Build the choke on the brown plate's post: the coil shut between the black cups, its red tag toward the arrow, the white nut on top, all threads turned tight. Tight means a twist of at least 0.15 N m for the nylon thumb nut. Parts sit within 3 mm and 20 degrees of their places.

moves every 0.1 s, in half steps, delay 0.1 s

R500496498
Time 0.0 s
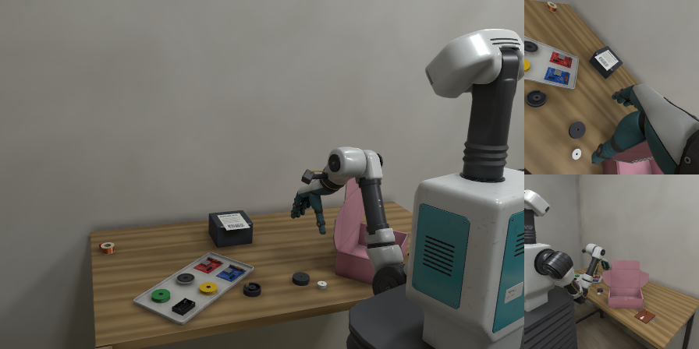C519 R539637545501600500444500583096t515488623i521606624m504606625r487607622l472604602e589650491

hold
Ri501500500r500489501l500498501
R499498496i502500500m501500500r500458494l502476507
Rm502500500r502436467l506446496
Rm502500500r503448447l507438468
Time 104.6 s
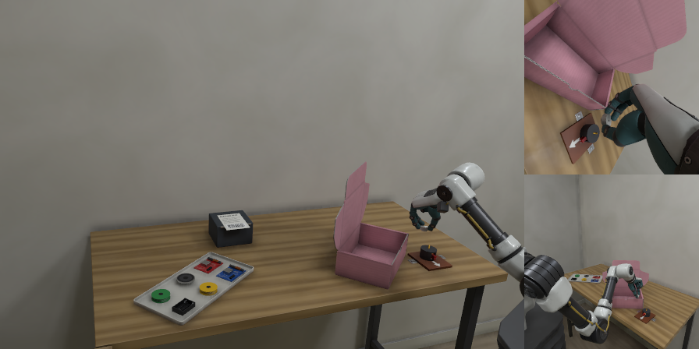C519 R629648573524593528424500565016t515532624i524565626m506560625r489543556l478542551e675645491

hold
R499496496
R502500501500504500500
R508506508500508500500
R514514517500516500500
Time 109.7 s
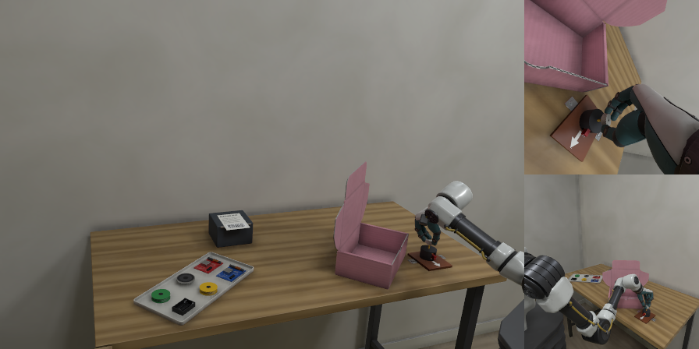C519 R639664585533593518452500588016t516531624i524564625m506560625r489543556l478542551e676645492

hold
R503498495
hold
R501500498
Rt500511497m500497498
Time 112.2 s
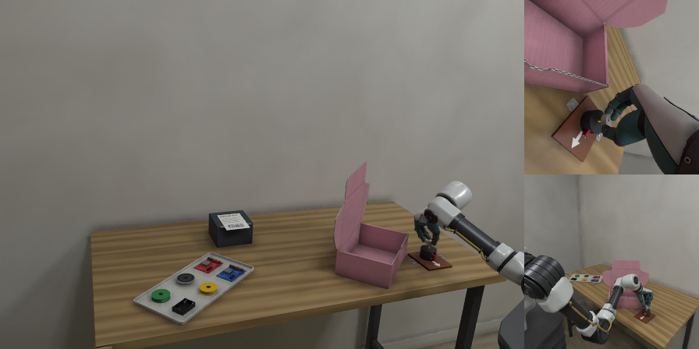C519 R639664584533593518452500588016t516531624i523564626m506560625r489543556l478542551e676645492

R504498499
hold
R498498500
R498500499
hold
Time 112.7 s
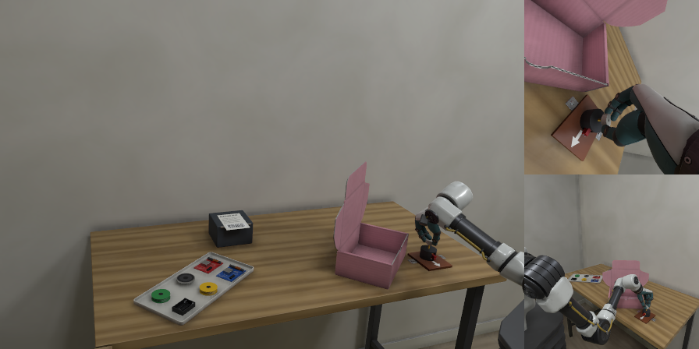C519 R639665584533593518452500588016t515531624i523564626m506560625r489543556l478542551e676645492

Rt501512497i499491497
Rt501514496i499490496m500497498
Rt502515495i499489496m500496498
hold
Ri498490497m500495498
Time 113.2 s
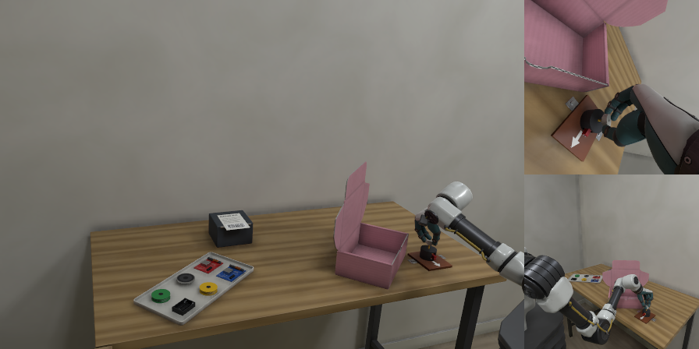C519 R639665584533593518452500588015t514532624i524563625m506560625r489543556l478542551e676645492

R499500496502500500500
R499500496503500497500
R499500494509500494500
R496500493513500493500
R496500491517500492500
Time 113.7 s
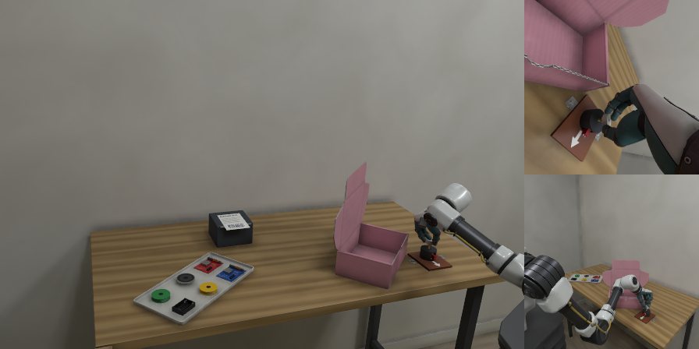C519 R639665584536591523452497588015t514532624i524564625m506560625r489543556l478542551e675646490

R496500491518500489500
R496502491520500489500
R496502493518500489500
R498502492515500492500
R499500494511500495500t504514496
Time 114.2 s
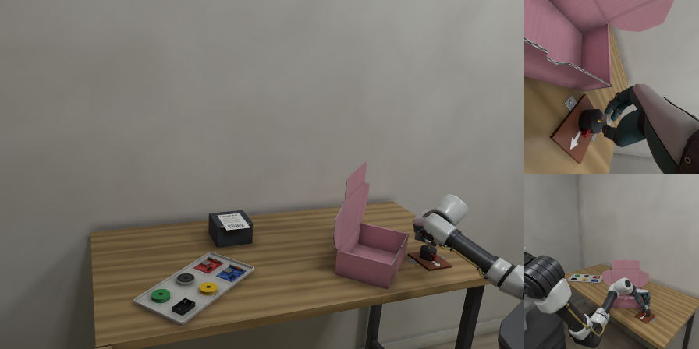C519 R638665583543583535452488587015t515532624i524564625m506560625r489543556l478542551e673649483

R499500496507500496500
hold
R501500498
R500502498
hold
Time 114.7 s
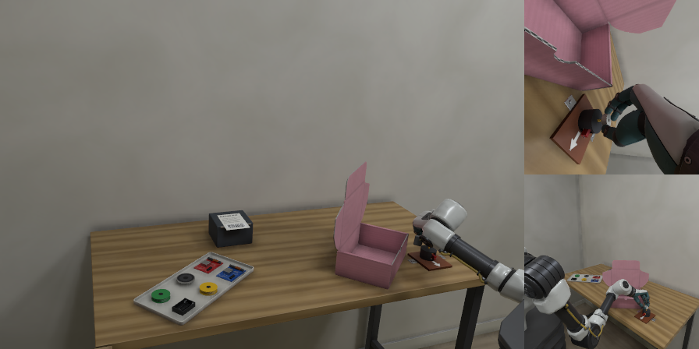C519 R639665583544581538452486586015t516532624i524564625m506560625r489543556l478542551e673649482

R499502496
hold
hold
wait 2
R501504498
hold
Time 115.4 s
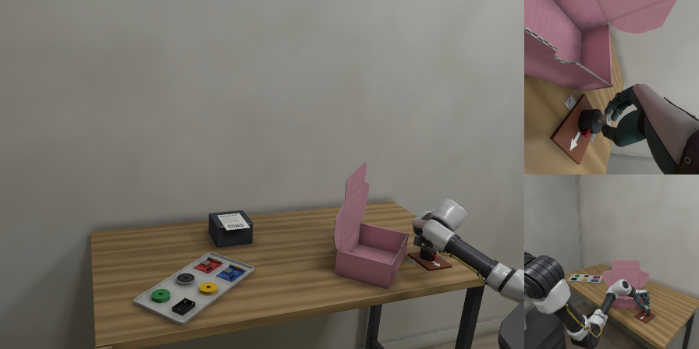C519 R638665583544581538452486586015t516532624i524564625m506560625r489543556l478542551e673649482

hold
R500498498
R500494498
R502494500
R503494503t502512497i498490497m500496498
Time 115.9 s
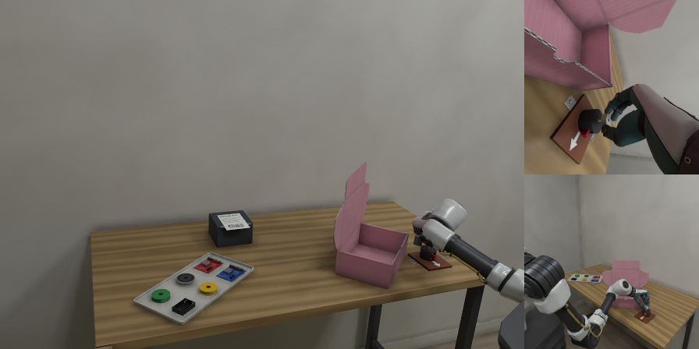C519 R639665583544581538452486586015t516532624i524564625m506560625r489543556l478542551e673649482

R502496501t501509498i498492498m500498499
hold
R501498496t500510497
R500498498i499491497
hold
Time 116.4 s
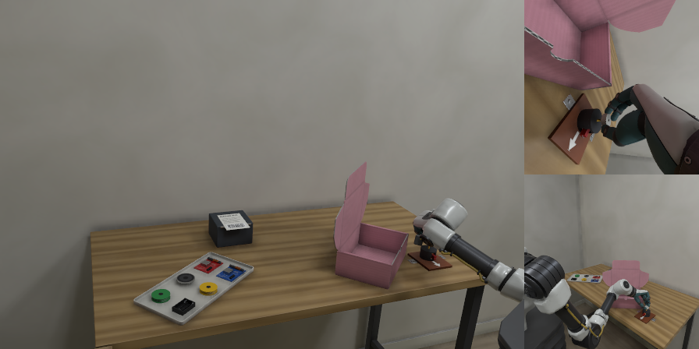C519 R639665584544581538452486586016t516532624i523564625m506560625r489543556l478542551e673649482

R500498500
R501498498
R499498496
hold
R499498496
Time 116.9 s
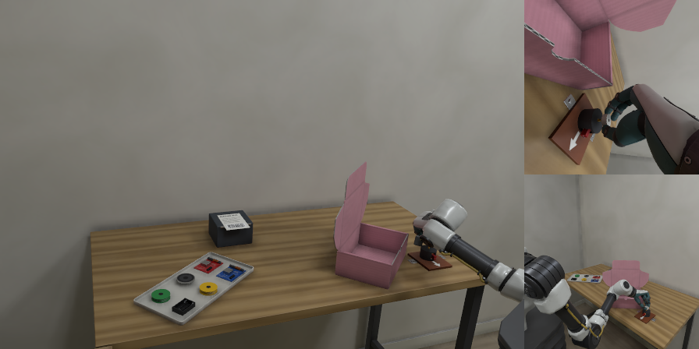C519 R639666584544581538452486586016t515531624i524564625m506560625r489543556l478542551e673649482

hold
R501500498
R500498498
hold
hold
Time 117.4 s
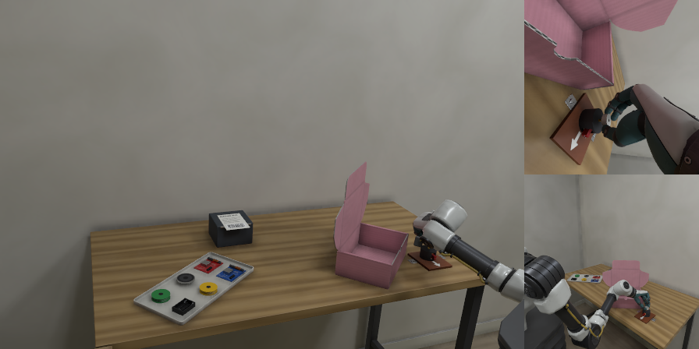C519 R639666584544581538452486586016t515532624i524564625m506560625r489543556l478542551e673649482

hold
R501498498
R501500498
R501502498
R499504496
hold
R500502498500502500500
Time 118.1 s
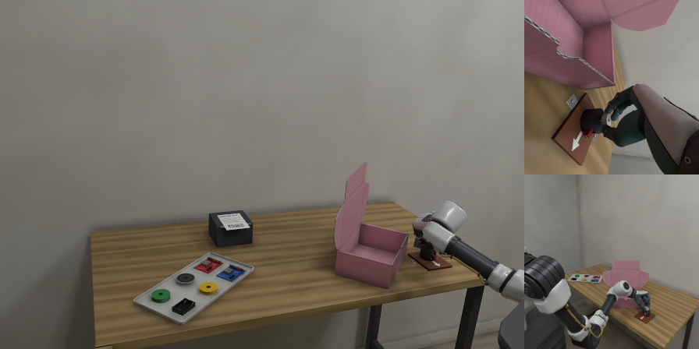C519 R639667584544581538452486586016t515532624i524564625m506560625r489543556l478542551e674649482

R500500498500508500500
R498500499500518500500
R498500499500530500500t503512497m500496498
R498500500500538500500t503513496i498491497m500495498
R496498501500542500500t503515496i498490497m500494498
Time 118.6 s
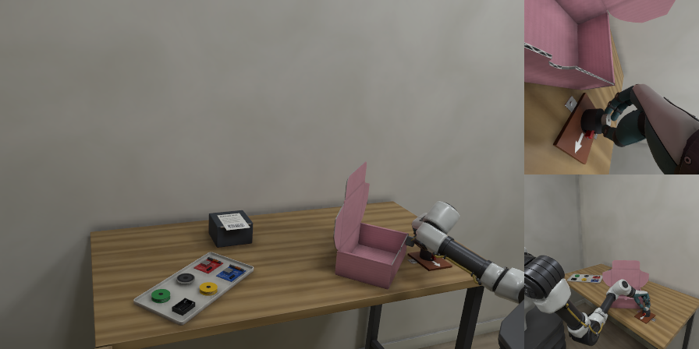C519 R639667584550581530467486593015t516532624i524564625m506560625r489543556l478542551e668647484

R496498501500542500500
R497498503500542500500
R499500502500544500500
R499500502500544500500
R499498502500542500500
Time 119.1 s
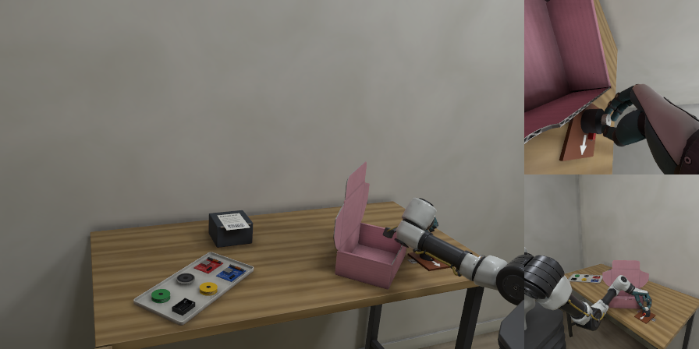C519 R638667584558581510503485599015t516532624i523564625m506560625r489543556l478542551e656640491

R498498500500536500500
R500498500500528502500t501511497i499492498m500496498
Rt500504499i500497499m500499499
Rt500499500i500501500m500501500
R500498498500498500500t500497500i500503500m500503500
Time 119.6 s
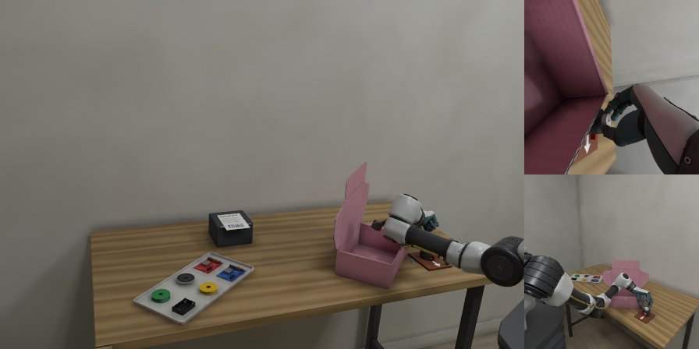C519 R638667585558581499521485597017t515531624i524565625m506560625r489543556l478542551e651633495

R500498498500496500500t501495500i499505500m500505500
R501498498499494504500t500492500i500508500m500511501r500498504l500499504
R501496498500492508500t500494500i500505500m501511501r500499503l500499503
R503494497499486515500i500501500m501506500r500498507l501498506
R505494497499480521500m500501500r500499504l501500503
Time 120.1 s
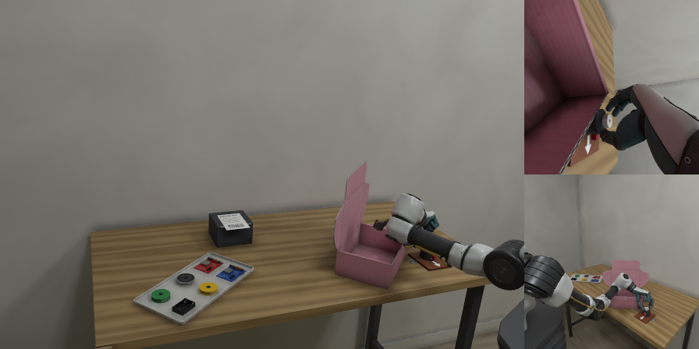C519 R638668585554584502516487598034t515523624i524572625m506572625r490542560l478540554e654636494

R507494496498476525500r500500504l500500503
R505494497496474528500m500499500r500500502l500500502
R505494497494474528500t500501500r500500502
R506494499494472526500
R506496499492472527500r500500502l501500501
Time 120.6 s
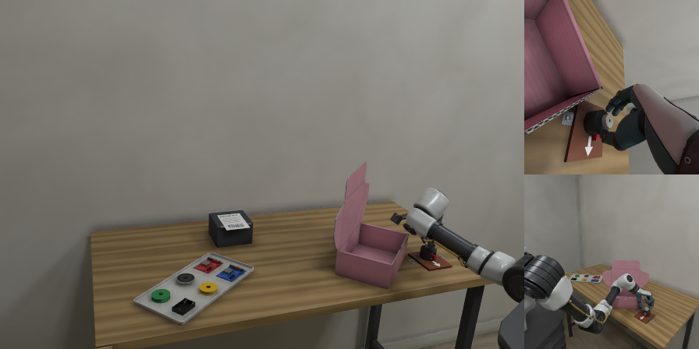C519 R639668585532594508497492600032t515523624i523570625m506571625r490541564l478540558e666643491

R506496499492472527500
R506494499490474527500r500499501
R506494499488474528500l500499501
R504494499488474526500
R504496499489476521500
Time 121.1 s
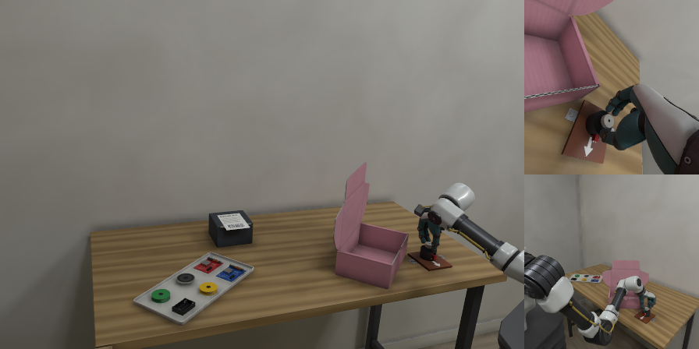C519 R639668585509599505475498597032t515524624i523570625m506571625r490540566l478539560e682644494

R502496500490482517500
R502496500493488512500
hold
hold
R499496496
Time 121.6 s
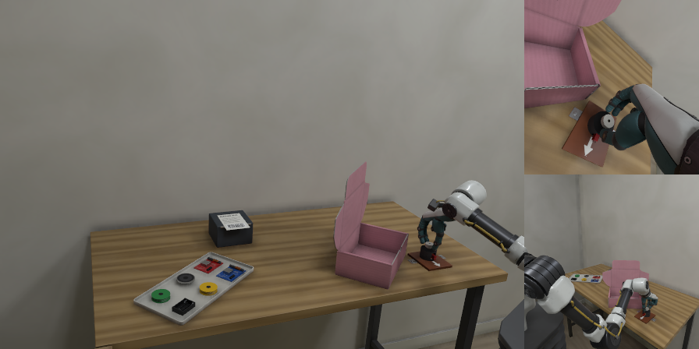C519 R639668585500600500466500594032t515524624i523570625m506571625r490540566l478539560e689642497

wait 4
R500498498
hold
R500498498
hold
hold
R500496498500476500500t500503500i500499500m500499500
R500496498500448500500t500508498i500497499m500496499r500500498l501501498
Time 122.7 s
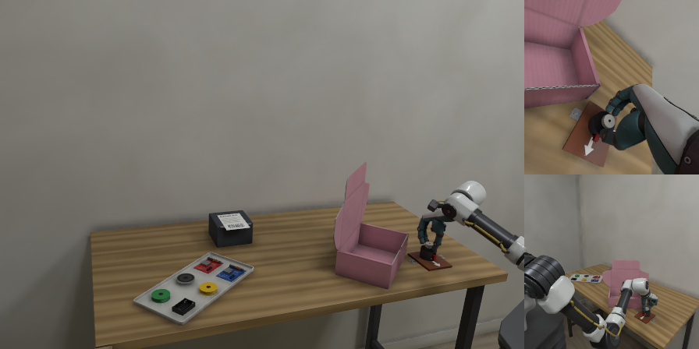C519 R639668585500600500465500594032t515524624i523570625m506571625r490540566l478539560e690642497

R502494500500418500500t500503500i500499500m500498500r501500500l501500500
R501496498500402500500t500498500r500500501
R501494498500394502500
R500494498499394502500
R500492498500396502500
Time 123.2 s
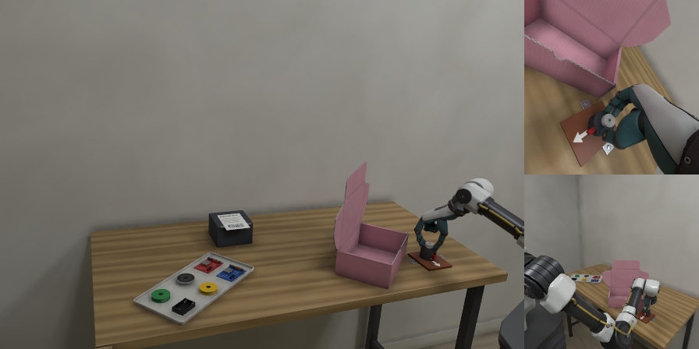C519 R640668585501600500411501546029t515525624i523569625m506569625r490540566l479539560e698632508

R500494498500398500500
R499494496500402500500t500504500i500496500m500495500
R497494497498416500500
R499494496500434502500t500504500i500495500m500495500
R501494494500462500500t500504500i500496500
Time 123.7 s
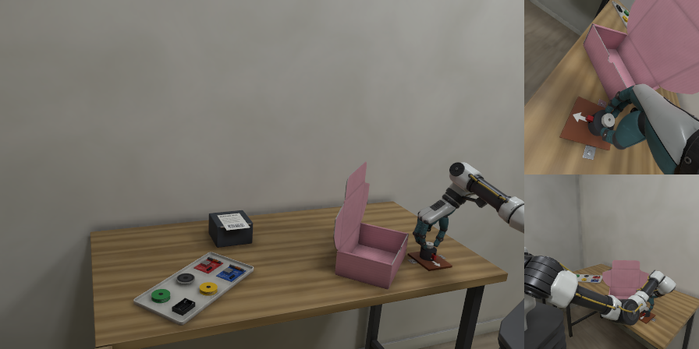C519 R639668585500600500405500470023t515528624i523566625m506564625r490540566l479539560e680618520

R502494493500482500500i500499500r500500499
R501496496500494500500t500508498i500497499m500496499r500500498l500501498
R501496498502504500500t501514496i499494498m500493497r500500497l501500497
R501496498502528500500t502515495i499493498m500492497r500500497
R501496496502554500500t501515496i499492498m499492497r500500497l501500497
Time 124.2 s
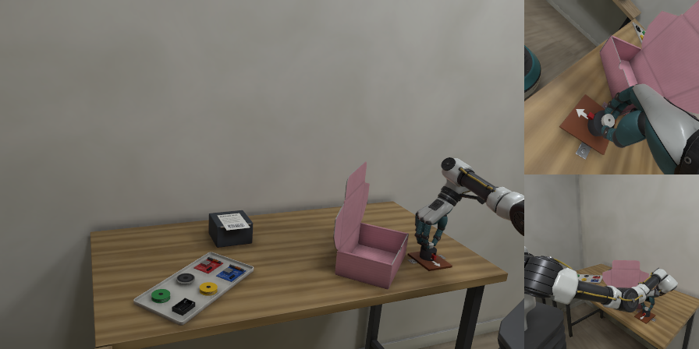C519 R639668585500600500408500460017t515531624i524563625m507562625r490540564l479539558e680617520

R501496496500576500500r500500497
R501496496500588500500t501512497i499493499m499493498r500500497l500500498
R499496496500598500500i499494498r500500497l500500498
R499496496500602500500t501510497i499495498m500494498l500500498
R497496497500604502500t501507498i499496499m500495498r500501497l500501498
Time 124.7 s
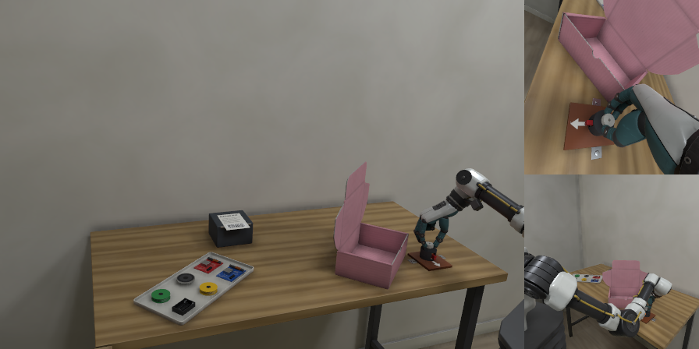C519 R640668585501600500404501528017t515531624i524563625m506562625r490540560l479539554e698632508

R497496497500606502500t501506498i499497499m500496498l500501498
R497496497500608502500
R498496499500612500500r500501499l500501499
R498496499500612498500t501509498i500496499r500502499
R498496499500614498500t501512497i499495499m500495498l500501499
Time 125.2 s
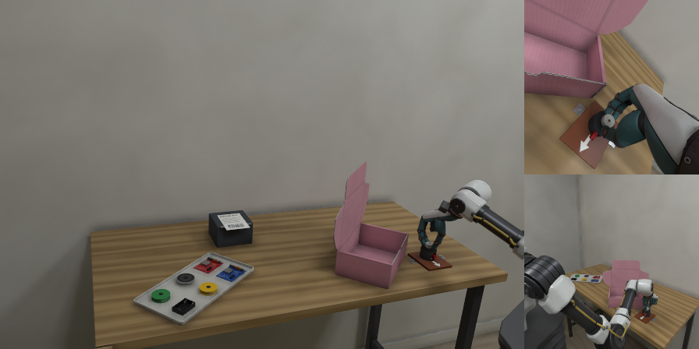C519 R639668585499600500463500593018t515529624i523563625m506562625r490541557l478541552e688643497

R500496498501614498500t501514496i499495499m500494498
R500496498501614498500r499501499
R500496498500614498500t501513496
R500496500500614498500t501512497m500495498
R500496500500614498500t501511497i500496499
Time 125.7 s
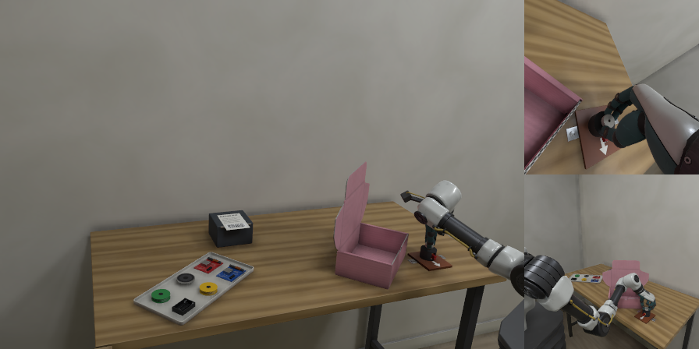C519 R639668585499600500554500584017t515530624i523562625m506561625r490543556l478541551e663638497

R500496498500610498500i500497499m500496498
R500496498498598500500t503510498m500496499
R500496498498582500500i500498500m500496499
R501494498498560500500
R501494498498532499500t504509498i499499500
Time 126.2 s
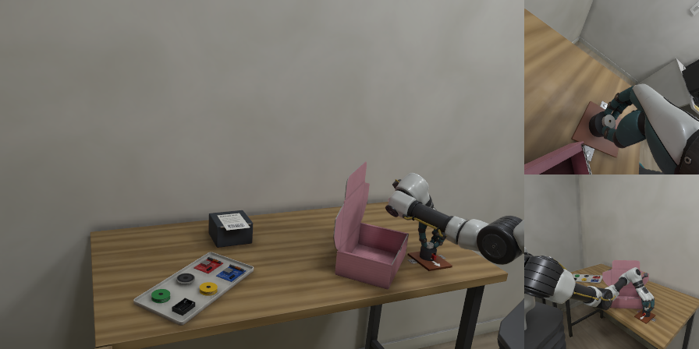C519 R639668585500600501598500518017t513529624i524562625m506562625r489543556l478541551e649619508

Rt504507498m500497498
Rt503505499i500500499m500497499r500500501l501500501
Rt503504499m500498499r500499502l501499502
hold
R501496498500498500500t501502500i500500501m500499500r500500499l499500500
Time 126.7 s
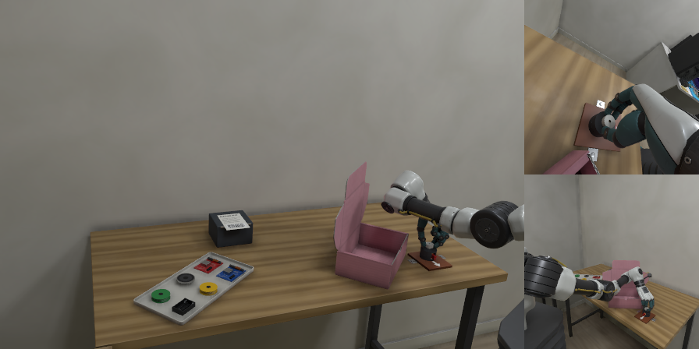C519 R639668585501600500600499510018t514529624i524562625m506562625r490542557l478541552e648617509

R500496498500496500500t500499500i499501501m500501500l500500499
R499496496498494500500t500497500i499503501m500503500
R499496496498492500500t500496500i499505500m500505500l500501499
R501496496498478500500
R501496496498462500500t500499500i500504500m500504500r500500502l500500501
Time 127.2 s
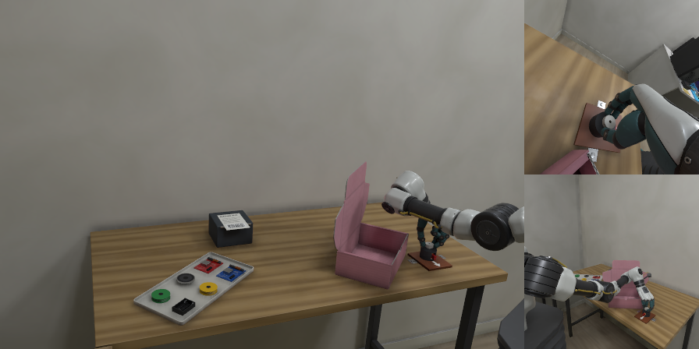C519 R639668586501600501599499514026t514525624i523566626m506566625r490542556l478541551e649620508

R501496494498436500500t501500500i501502500r500497503l501498503
R499496496500414500500r500498506l501498506
R501498496500398500500r500499504l501499504
R501496498500392500500r500500503
R501494498500390500500r500500502l501500502
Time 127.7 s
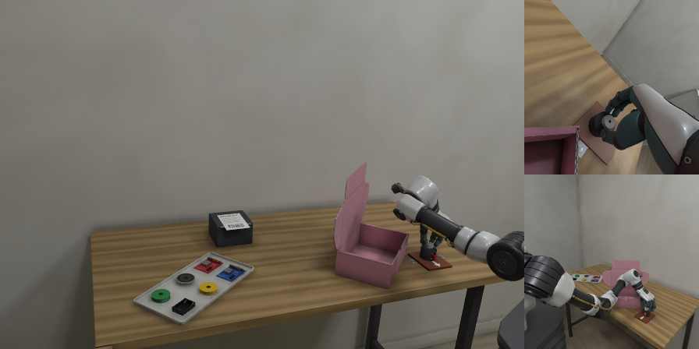C519 R639668585500600499570500571029t515525624i524569626m506569625r490540562l478540556e663638497

R500494498500388500500r500500502
R499496496500388500500r500500502l500500502
R499496496500388502500r500500502l500500502
R499496496500388502500r500500502
R500496498500388502500
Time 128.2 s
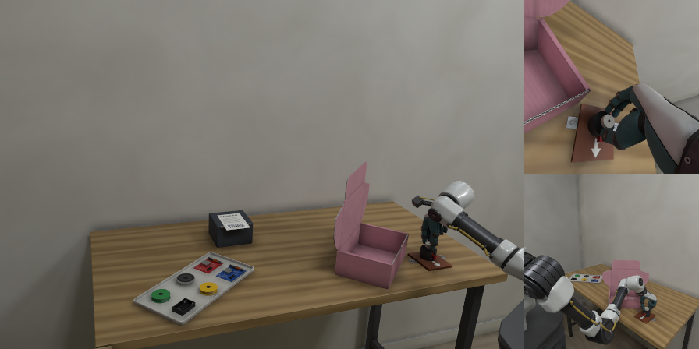C519 R640668585501600500483500599029t515525624i524569626m506569625r490540565l478539559e687643496

R500496498500390500500
R500496498498392500500
R500494498499396502500
R500494500499396502500
R502494500499398502500
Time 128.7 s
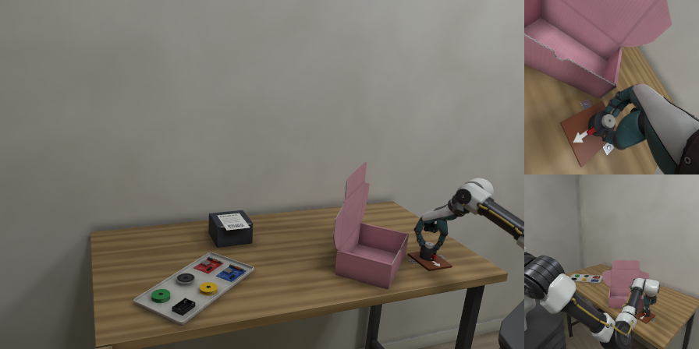C519 R639668585501600501412501547029t515525624i524569626m506569625r490540566l478539559e698633508

R502494500498400500500
R500494498498406500500t500506500i500494500m501495500
R497494497500418500500
R499494494500434500500m500495500
R501496494500458500500t501503499i500498499m500499499
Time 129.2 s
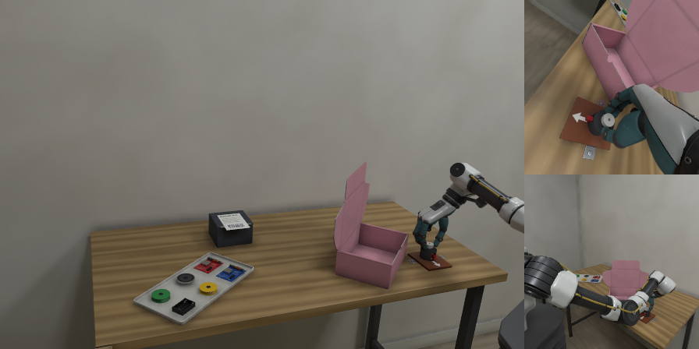C519 R639668585500600500404500472021t515529625i524565626m507565625r490540566l478539559e681619520

R501494496500478500500t501509497i499496498m499497498r500500498l501500498
R501496496500492500500t502515495i499493497m500495497r500500497
R501494496500500500500t501515495m500494498l501500497
R501494496502524500500t501515496i499492498r500500497
R501494496502550500500r500500497l501500498
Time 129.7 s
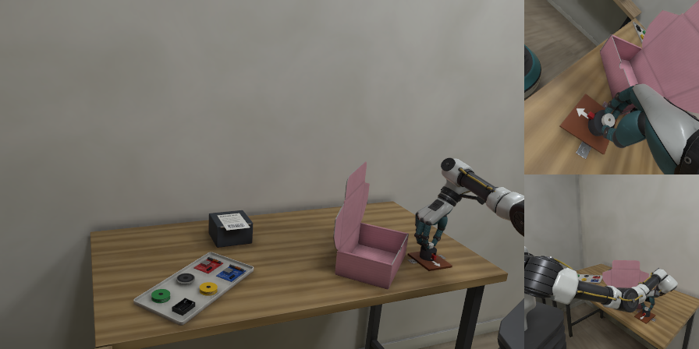C519 R639668585500600500409500459017t515531624i524564625m506563624r490540563l479540557e680617521

R501494496502572500500t501510498i499494499m500497499l500500498
R501494496500586500500r500500497l500500498
R499496496500594502500t502509497l500500498
R497496497500600502500r500501497l500501498
R497496497500604502500
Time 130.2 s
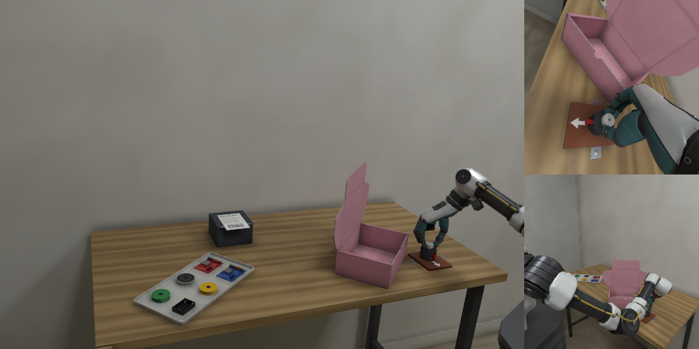C519 R640668585501600500403501524018t514531624i524564625m507563625r490540559l479540554e698632509

R497496497500606502500t502510497r500501498l500501498
R497496497500608500500t502513496i499493498m499495498r500501498
R498496499500612500500l500501499
R498496499500612500500t503515496i499492498m500494498r500501499l500501499
R498496500500614500500r499502499
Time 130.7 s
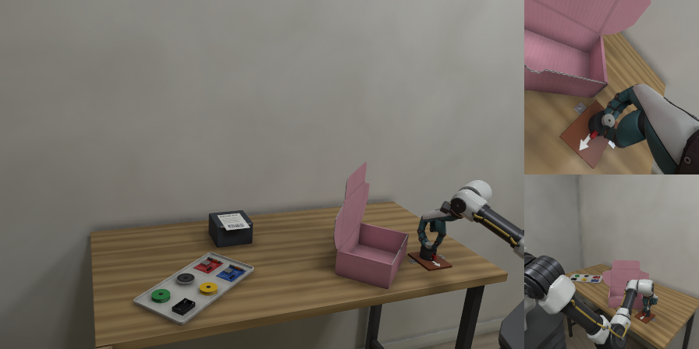C519 R640668585499600500460500591017t514530624i524563625m506562624r490542556l478541551e689643497

R498496500500614498500
R498496500500616498500
R498496499499614496500t503513496i499495498m499497499
R500496498500614498500t503512497i499496499m500498499
R500496500500612498500t503511498i499497499
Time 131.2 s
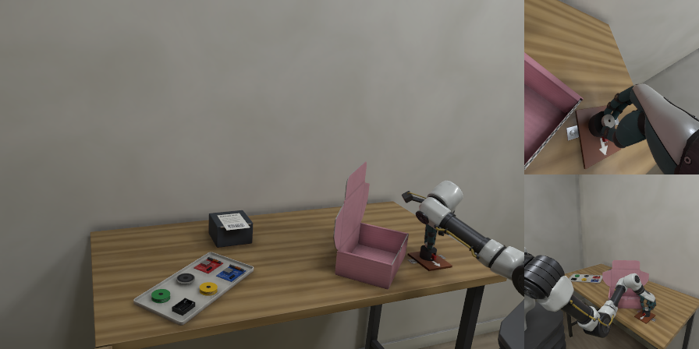C519 R639668585499600500552500586017t514530624i524562625m506562624r490543556l478542551e664639497

R500494500500608498500
R500494498500600498500m500498500
R500494498498586499500t504510498m500498500
R501494498498566499500t505508498i500498500m500499500
R501494498498538499500t505506498i500499499r500500501l501500501
